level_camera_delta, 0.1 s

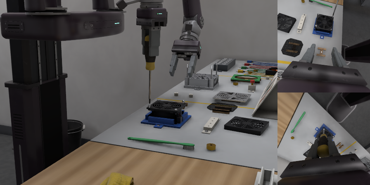R 34 125 1049, -1 100 0, -45 0 89, 30. L 148 221 1239, -26 74 -62, -92 1 40, 55. Base. Camera 1163, 0 23 97, 100 0 0

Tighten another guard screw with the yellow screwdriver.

R500500500500442500470 L500500500 B500500500
